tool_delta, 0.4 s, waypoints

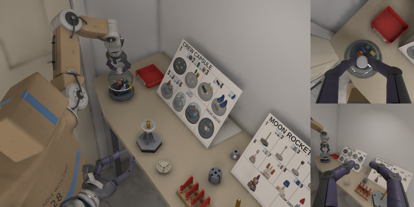R -103 880 682, 50 7 86, 85 -20 -48, 32, tips 0 -25 146, 0 24 147. L -189 1207 1457, 3 95 32, 98 3 -17, 22, tips 0 19 145, 0 -19 145. Base. Camera 1362, -1 70 71, 100 2 0

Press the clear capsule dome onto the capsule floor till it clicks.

R500500500500500500501t500500500i500501500 L497500505500500500485t500484494i500522491 B500500500
